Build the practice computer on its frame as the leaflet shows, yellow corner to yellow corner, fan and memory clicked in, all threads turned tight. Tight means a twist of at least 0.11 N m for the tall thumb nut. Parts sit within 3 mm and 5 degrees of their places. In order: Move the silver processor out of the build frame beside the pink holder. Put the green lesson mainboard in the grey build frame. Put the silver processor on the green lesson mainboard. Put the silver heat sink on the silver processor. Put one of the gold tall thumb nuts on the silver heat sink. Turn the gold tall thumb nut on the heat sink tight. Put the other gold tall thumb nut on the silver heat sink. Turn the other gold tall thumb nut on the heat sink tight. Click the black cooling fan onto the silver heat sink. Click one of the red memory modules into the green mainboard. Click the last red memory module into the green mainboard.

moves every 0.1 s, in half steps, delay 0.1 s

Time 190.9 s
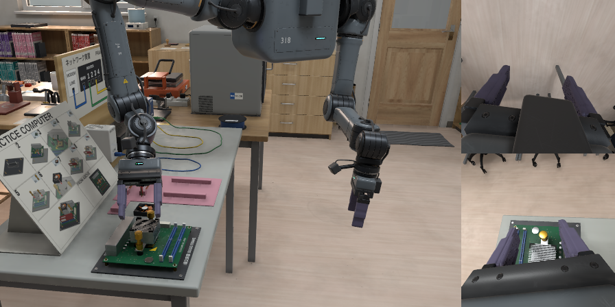C522 R453620446510567427401500487067e427500504 L591651501490599493483491402094e597597596

hold
hold
B500501499
B496507493
B488518482
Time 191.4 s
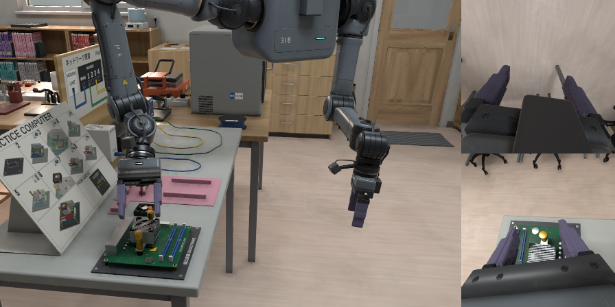C522 R452619448509567426401500488067e427500506 L591651501490599493482491402094e597597596

R502504506500500500500 B480530469
R503506512 B475541459
B471547454
B470549452
B472546454
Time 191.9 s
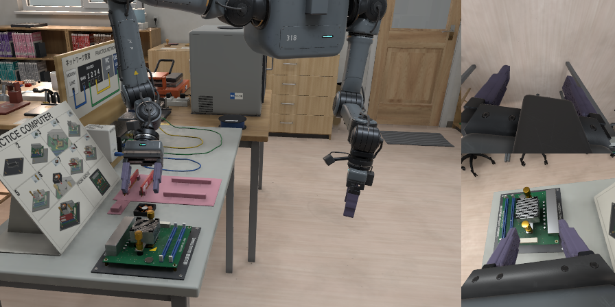C522 R445620486498567426400500503067e429500548 L591651519489599495468491406094e611597611

B476540460
B482530469
B489518481
hold
hold
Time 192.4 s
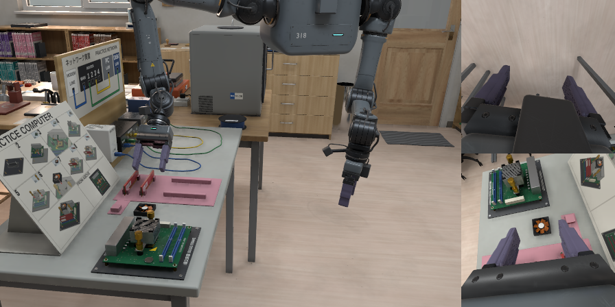C522 R444620512491567426401500513067e434500574 L592651530488599496459491409094e621597619

hold
hold
hold
hold
hold
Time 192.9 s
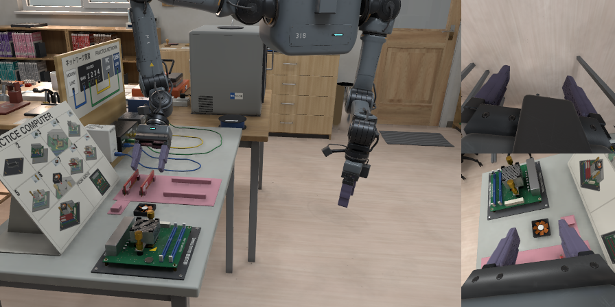C522 R444620511491567426401500513067e434500574 L592651529488599496459491409094e621597618

hold
hold
R501514494498500501500
R499528488496500501500
R499536486
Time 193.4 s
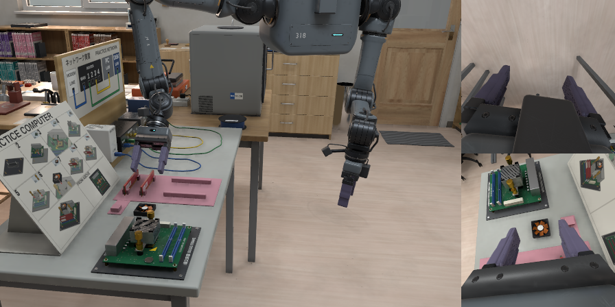C522 R444624509490565425401500513067e433504574 L592651529488599496459491409094e621597619

R499538486496500501500
R498540484494500502500
R499540486496500501500
R499534486496502501500
R499526488496502501500
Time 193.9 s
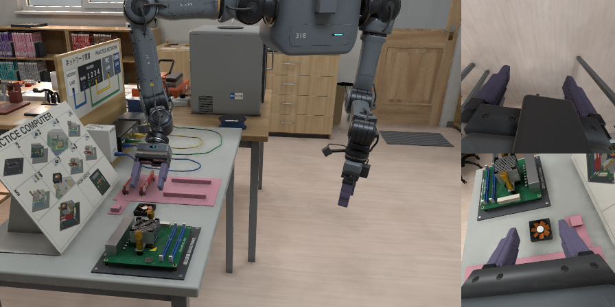C522 R444633505490562422401500513067e433518574 L592651529488599496459491409094e621597619

R501514494
hold
hold
R496512491
R496526481
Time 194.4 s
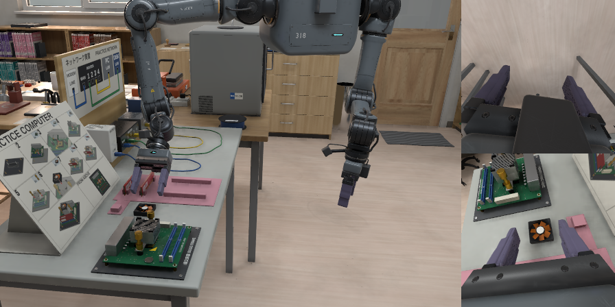C522 R443636504489562422401500513067e433521574 L592651529488599496459491409094e621597619

R497534475
R497536475500498500500
R496528478
R497520485
R500512493
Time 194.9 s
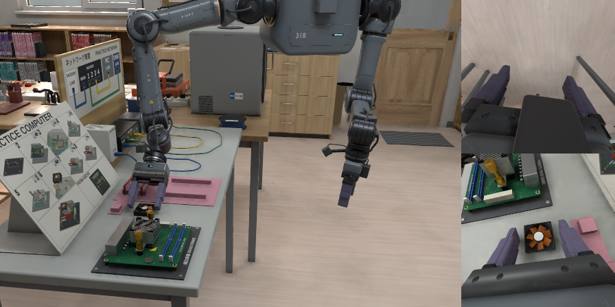C522 R442644498490561422401500512067e434531574 L592651529488599496459491409094e621597619

hold
hold
R498498501500500500460
R500500500500500500460
R500500500500500500460
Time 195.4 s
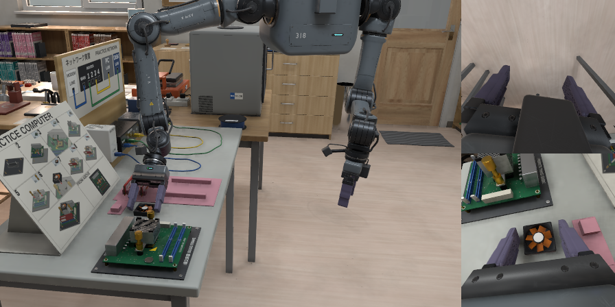C522 R442645498490562422401500512067e434531574 L592651529488599496459491409094e621597619

hold
hold
hold
R500500500500500500460
R500500500500500500460
R500500500500500500490
